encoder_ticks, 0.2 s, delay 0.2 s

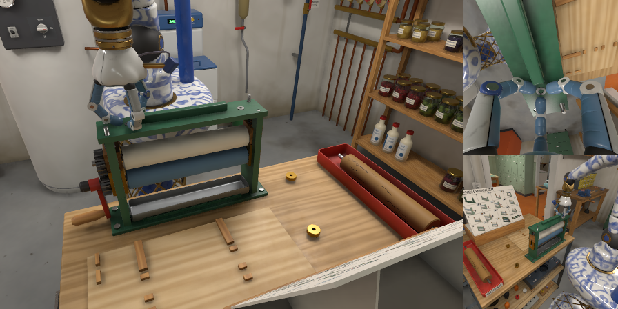R joints 28 7 14 116 -2 57 33, 416 -95 236, 0 0 -100, 70 -72 0, 19, tips 0 -17 132, 15 9 132, -16 9 132. Torso joints 584. Base. Camera 987 -125 519, -77 34 -54, 39 92 2
2368,2132,2211,3368,2021,2694,2426,19,0,-17,132,15,9,132,-16,9,132,584,0,0,2048

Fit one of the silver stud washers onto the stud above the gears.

2368,2134,2210,3370,2020,2691,2428,6,0,-11,132,9,5,132,-9,6,132,584,0,0,2048
